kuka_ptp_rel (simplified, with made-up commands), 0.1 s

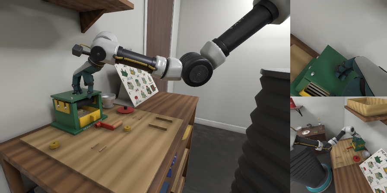R joints 36 18 69 -6 -72 33, 601 -446 145, 3 -2 -100, 78 -63 4, 34, tips 16 22 124, 24 71 125, 7 71 125, -10 43 56, -22 41 51. Torso joints 449. Base. Camera 488 129 303, -23 -93 -29, -97 23 2

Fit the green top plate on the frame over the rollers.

PTP_REL {A1 -0.21, A2 0.03, A3 0.20, A4 0.04, A5 0.00, A6 0.05}
GRIP(18.7)
